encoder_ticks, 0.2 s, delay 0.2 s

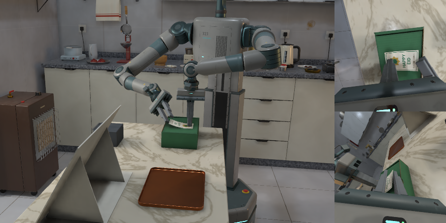R joints 40 42 -72 114 -2 -25 115, 630 -29 108, 67 69 -29, 20 -54 -82, 21. L joints 83 23 -98 96 -98 79 97, 595 65 87, 0 0 -100, 38 -92 0, 0. Torso joints 773. Base. Camera 2043 681 595, -86 -44 -28, -46 89 2
2506,2525,1231,3341,2026,1762,3353,21,2990,2307,928,3143,931,2952,3156,0,773,0,0,2048

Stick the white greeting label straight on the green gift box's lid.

2477,2627,1258,3487,2038,1718,3356,42,2999,2271,939,3110,946,2965,3156,0,773,0,0,2048
